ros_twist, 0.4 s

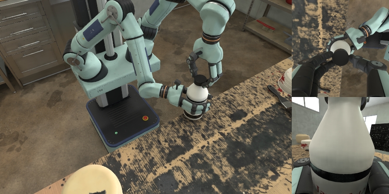R 691 151 121, 77 64 0, 64 -77 0, 32, tips 0 -32 174, 15 23 175, -15 23 175. L 652 123 247, 1 0 -100, -99 -13 -1, 40, tips 0 34 176, 15 -30 178, -15 -26 178. Camera 1073 -386 835, -57 34 -75, 52 85 -2

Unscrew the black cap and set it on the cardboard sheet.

right_twist: {linear: {x: 0.000, y: 0.000, z: 0.000}, angular: {x: 0.00, y: 0.00, z: 0.00}}
right_gripper: {position: 0.017}
right_thumb: {thumb_x: 0.000, thumb_y: 0.000, thumb_z: 0.000}
right_index: {index_x: 0.000, index_y: 0.000, index_z: 0.000}
right_middle: {middle_x: 0.000, middle_y: 0.000, middle_z: 0.000}
left_twist: {linear: {x: -0.006, y: -0.003, z: 0.002}, angular: {x: 0.00, y: 0.00, z: 1.59}}
left_gripper: {position: 0.025}
left_thumb: {thumb_x: 0.000, thumb_y: 0.000, thumb_z: 0.000}
left_index: {index_x: 0.000, index_y: 0.000, index_z: 0.000}
left_middle: {middle_x: 0.000, middle_y: 0.000, middle_z: 0.000}
